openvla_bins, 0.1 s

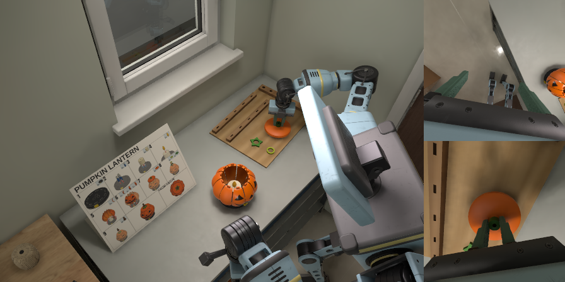R 307 -82 1645, 0 64 77, 99 12 -10, 23. L 67 345 957, 1 64 77, -5 -76 64, 110. Base. Camera 1262, -1 -64 -77

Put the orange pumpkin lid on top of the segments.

122 126 113 128 128 128 1 128 128 128 128 128 128 255 128 128 128
